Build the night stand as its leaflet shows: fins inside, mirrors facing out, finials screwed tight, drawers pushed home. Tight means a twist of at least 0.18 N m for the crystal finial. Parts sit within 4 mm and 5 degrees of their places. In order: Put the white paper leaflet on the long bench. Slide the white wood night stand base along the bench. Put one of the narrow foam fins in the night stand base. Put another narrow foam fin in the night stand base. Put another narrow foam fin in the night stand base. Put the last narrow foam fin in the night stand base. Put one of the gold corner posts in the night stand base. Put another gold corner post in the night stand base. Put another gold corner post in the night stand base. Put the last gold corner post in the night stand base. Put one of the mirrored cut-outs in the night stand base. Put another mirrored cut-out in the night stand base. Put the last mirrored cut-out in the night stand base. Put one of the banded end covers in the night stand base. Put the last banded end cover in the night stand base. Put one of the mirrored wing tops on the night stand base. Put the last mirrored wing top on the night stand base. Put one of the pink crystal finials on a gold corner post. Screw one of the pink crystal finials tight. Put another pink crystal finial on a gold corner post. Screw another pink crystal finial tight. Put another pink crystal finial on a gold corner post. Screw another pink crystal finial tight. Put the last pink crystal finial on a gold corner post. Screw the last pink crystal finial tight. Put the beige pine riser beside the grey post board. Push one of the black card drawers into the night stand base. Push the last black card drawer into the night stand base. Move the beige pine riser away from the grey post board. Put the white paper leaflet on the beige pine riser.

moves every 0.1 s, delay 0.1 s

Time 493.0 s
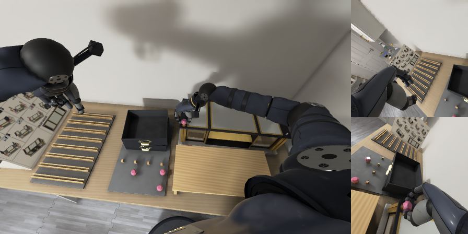C552 R510656366510599495412511546020t515530624i524564625m506565625r490541557l478542551e594591317 L426588329500600500582500443029t515475624i524432625m507431625r490460566l479461560e384540264 E475552

R500500500500554500500
R500500500500557499500
R500500500500558499500
R500500500501549499500t504519494i498490497
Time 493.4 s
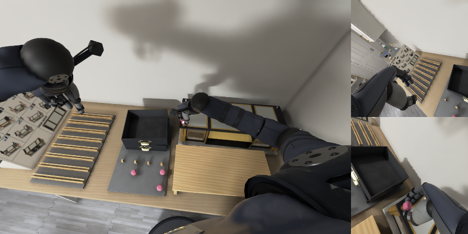C552 R510656366501599489480511597020t514529624i524564625m506565625r490542556l478542551e583611306 L426588329500600500582500443029t515475624i524432625m507431625r490460566l479461560e384540264 E475552

R500499500500532499500m500491497
R500499500500517499500
Ri499490497
hold
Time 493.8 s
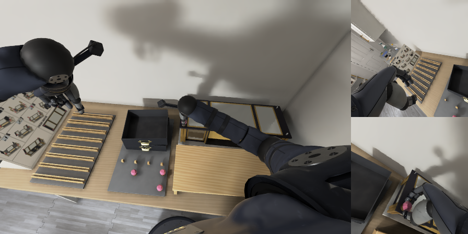C552 R510656366497599490522510597020t515529624i523564625m506564625r490542556l478542551e576615305 L426588329500600500582500443029t515475624i524432625m507431625r490460566l479461560e384540264 E475552

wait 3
Rt503517494i498491497m500492497
R499500500t501508498i499496499m500496499
R499500500500498500500t500499500i500501500m500501500
R499500499500491500500t500499500i500502500m500502500
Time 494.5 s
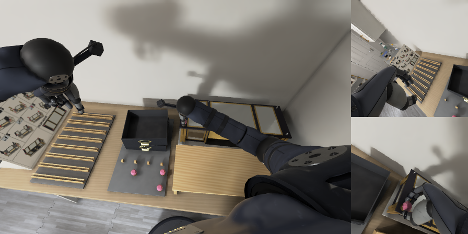C552 R510656366498599490522510597022t515528624i524564625m506565626r490542556l478542551e576615305 L426588329500600500582500443029t515475624i524432625m507431625r490460566l479461560e384540264 E475552

R499500499499482500500t500498500i500503500m500503500
R500500500499465500500t500497500i500504500m500503500
R500500500500450500500t500494500i500506500m500506500r500499502l500499502
R501500499500444500500r500499504l501497503
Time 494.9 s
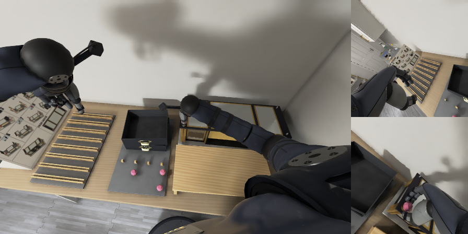C552 R510656366502599489483511598029t515525624i524569626m505569626r490542556l478542551e586609307 L426588329500600500582500443029t515475624i524432625m507431625r490460566l479461560e384540264 E475552

R501500499500444501500t500497500m501503500l500498505e527464517
R500499500500448501500r500499506l500499503e520457524
R500499501500453501500l500500502e511456527
R501500501499456501500r500499505l501500502e501465524
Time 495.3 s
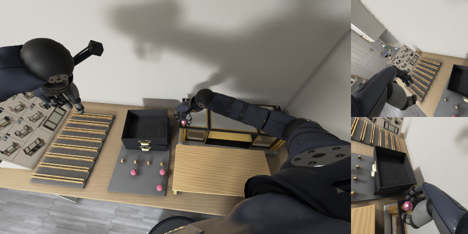C552 R510656366510599494418511557037t515521624i524573626m506573626r491541562l478539556e593592316 L426588329500600500582500443029t515475624i524432625m507431625r490460566l479461560e383540264 E475552

R502500501499457501500r500500502
R501499500500457501500r500500502l500500502
R500500499500454500500l500500502
R500500500500449500500
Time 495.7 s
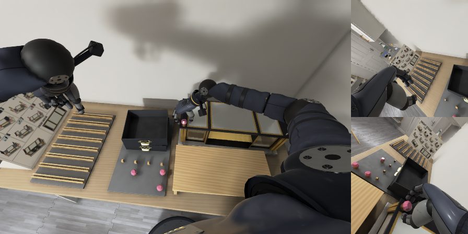C552 R510657366511599500401511505037t515521624i524573626m506573626r491540566l479539558e590588321 L426589329500600500582500443029t515475624i524432625m507431625r490460566l479461560e384540264 E475552

R500500500499444500500
R499500500499442500500e458498521
R499500500500441500500
R500499500500441499500
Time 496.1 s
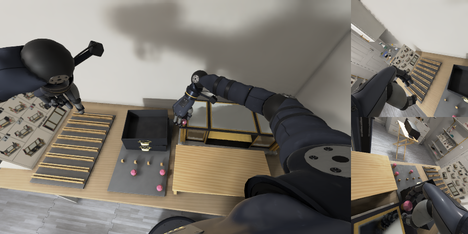C552 R510657366506599508435510425037t515521624i524573626m506573626r491540566l479539559e571589330 L426588329500600500582500443029t515475624i524432625m507431625r490460566l479461560e384540264 E475552

R501499499500441499500
R501499499500440499500
R501500500500448499500t500508500i500492500m500492500e474491508
R500500501500465499500t500503500i500498500m500498500
